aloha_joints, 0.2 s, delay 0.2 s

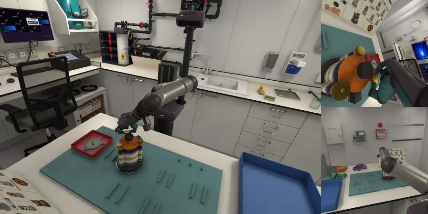R joints -60 62 -81 72 21 77 42, 580 76 163, -28 -20 -94, 58 -82 1, 9, tips 17 30 107, 18 64 108, 7 45 63, -10 43 56, -22 42 51. Torso joints 696. Base. Camera 1087 473 661, -81 -35 -47, -43 90 6
[-1.039, 1.077, -1.417, 1.259, 0.366, 1.338, 0.729, 0.10, 0.017, 0.030, 0.107, 0.018, 0.064, 0.108, 0.007, 0.045, 0.063, -0.010, 0.043, 0.056, -0.022, 0.042, 0.051, 0.696, 0.000, 0.000, 0.000]

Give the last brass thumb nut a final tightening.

[-0.886, 1.150, -1.412, 1.035, 0.405, 1.662, 1.002, 0.00, 0.021, 0.054, 0.092, 0.024, 0.038, 0.091, 0.007, 0.045, 0.063, -0.010, 0.043, 0.056, -0.021, 0.041, 0.051, 0.696, 0.000, 0.000, 0.000]
